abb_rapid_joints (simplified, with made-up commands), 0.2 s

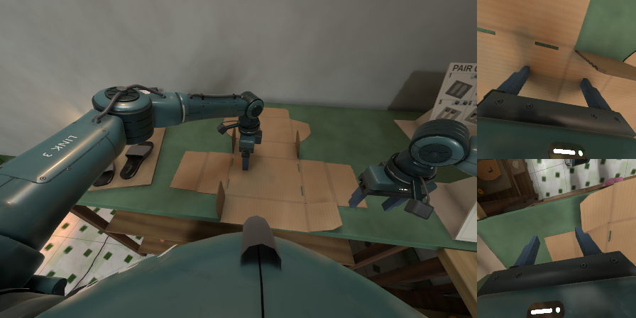R joints 76 75 -83 127 82 -88 54, 344 -304 85, 0 -3 -100, 3 100 -3, 70. L joints 85 4 -105 57 94 -75 -39, 547 16 15, 0 1 -100, 100 -3 0, 100. Torso joints 410. Base. Head 5 48. Camera 106 8 486, 67 6 -74, 9 -100 0
T_ROB_R: MoveAbsJ [75.7,74.9,-83.4,127.3,81.8,-88.0,54.4], v10, fine, tool0;
T_ROB_R: g_MoveTo 69.9;
T_ROB_L: MoveAbsJ [84.8,4.4,-105.0,57.4,93.6,-74.7,-38.6], v10, fine, tool0;
T_ROB_L: g_MoveTo 100.0;
Set_torso [410.2];
Set_base [0.0,0.0,0.0];
Set_head [5.1,48.1];

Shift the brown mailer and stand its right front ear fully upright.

T_ROB_R: MoveAbsJ [72.4,73.5,-87.5,125.2,76.7,-82.7,54.6], v200, fine, tool0;
T_ROB_L: MoveAbsJ [84.0,4.1,-105.4,57.3,93.2,-73.7,-38.1], v30, fine, tool0;
T_ROB_L: g_MoveTo 100.1;
Set_torso [411.1];
Set_base [-0.1,0.0,0.0];
